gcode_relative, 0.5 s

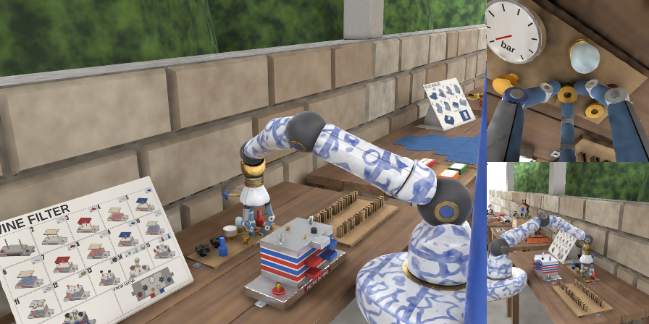R 626 -36 22, 0 0 -100, 0 -100 0, 23, tips 0 -20 146, 16 9 146, -17 10 146. Base. Camera -229 998 630, 63 -73 -28, -77 -64 -5

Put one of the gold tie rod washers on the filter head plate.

G91 G1 X-8.0 Y1.6 Z23.3 A0.0 B0.0 C0.0 S7.2
M100 (thumb) 0.0 0.9 -1.1
M100 (index) -1.6 0.2 -1.0
M100 (middle) 2.2 -1.3 -1.2
